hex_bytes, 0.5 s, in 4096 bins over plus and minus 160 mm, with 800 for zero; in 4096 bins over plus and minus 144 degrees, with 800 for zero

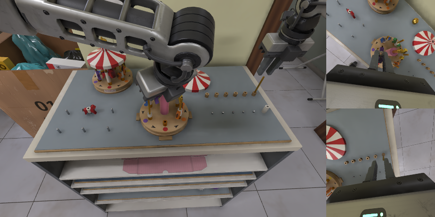R 335 306 442, -1 99 17, 100 0 5, 21. L -21 278 299, -27 86 43, 84 0 54, 12. Base. Head -2 48. Camera 431, 0 74 67, 100 0 0

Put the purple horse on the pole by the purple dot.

80B86A845800800800CFE8037F7800800800800FFF800800800800800
